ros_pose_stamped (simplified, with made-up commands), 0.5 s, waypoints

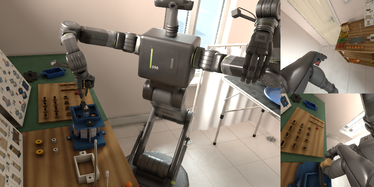R 403 -275 185, 6 7 -100, -95 -29 -8, 14, tips 16 32 124, 24 62 125, 6 61 125, -10 43 56, -22 42 50. L 421 396 477, 0 0 -100, -100 0 0, 96, tips 15 12 123, 21 -106 124, 4 -106 125, -13 -107 122, -28 -104 102. Base. Camera 1345 381 816, -82 -32 -47, -40 91 8
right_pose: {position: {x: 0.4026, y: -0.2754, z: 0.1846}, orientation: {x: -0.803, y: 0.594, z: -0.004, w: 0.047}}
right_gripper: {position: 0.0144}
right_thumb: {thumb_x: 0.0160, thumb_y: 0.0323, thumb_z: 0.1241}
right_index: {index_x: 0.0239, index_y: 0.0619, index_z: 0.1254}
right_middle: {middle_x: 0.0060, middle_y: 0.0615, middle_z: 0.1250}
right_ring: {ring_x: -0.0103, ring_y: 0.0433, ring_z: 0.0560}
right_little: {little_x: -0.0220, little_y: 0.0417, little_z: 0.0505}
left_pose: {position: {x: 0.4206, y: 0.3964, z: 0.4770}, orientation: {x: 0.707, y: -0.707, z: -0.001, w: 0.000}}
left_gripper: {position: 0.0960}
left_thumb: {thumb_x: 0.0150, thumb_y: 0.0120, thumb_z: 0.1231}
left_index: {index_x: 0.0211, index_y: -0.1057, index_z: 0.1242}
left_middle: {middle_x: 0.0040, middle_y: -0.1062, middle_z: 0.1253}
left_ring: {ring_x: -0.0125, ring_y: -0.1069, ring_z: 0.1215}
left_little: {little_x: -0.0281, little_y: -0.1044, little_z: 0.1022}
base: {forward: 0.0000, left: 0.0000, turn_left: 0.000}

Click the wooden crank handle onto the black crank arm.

right_pose: {position: {x: 0.4033, y: -0.2728, z: 0.1636}, orientation: {x: -0.803, y: 0.594, z: -0.006, w: 0.048}}
right_gripper: {position: 0.0010}
right_thumb: {thumb_x: 0.0190, thumb_y: 0.0583, thumb_z: 0.1141}
right_index: {index_x: 0.0209, index_y: 0.0459, index_z: 0.1194}
right_middle: {middle_x: 0.0051, middle_y: 0.0485, middle_z: 0.1190}
right_ring: {ring_x: -0.0106, ring_y: 0.0427, ring_z: 0.0558}
right_little: {little_x: -0.0209, little_y: 0.0399, little_z: 0.0519}
left_pose: {position: {x: 0.4205, y: 0.3963, z: 0.4771}, orientation: {x: 0.707, y: -0.707, z: 0.001, w: 0.002}}
base: {forward: -0.0001, left: 0.0000, turn_left: 0.000}
